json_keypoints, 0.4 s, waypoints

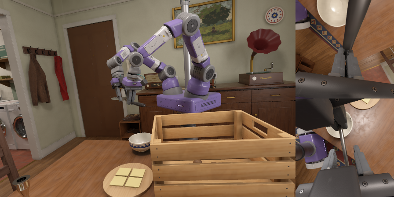R 500 9 283, 0 37 -93, 100 0 0, 40. L 500 81 272, 13 -26 -96, 99 0 13, 8. Camera 826 800 418, -51 -84 -17, -84 53 -9
{"right": {"points": [500.4, -35.6, 394.9, 469.9, 8.9, 283.6, 530.2, 8.8, 283.4]}, "left": {"points": [484.9, 112.2, 387.2, 513.9, 80.7, 274.3, 485.9, 80.8, 270.6]}}

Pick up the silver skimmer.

{"right": {"points": [499.4, -52.9, 427.8, 468.9, -8.5, 316.5, 529.2, -8.6, 316.2]}, "left": {"points": [481.5, 116.7, 389.8, 506.1, 86.7, 275.8, 486.3, 86.4, 273.3]}}
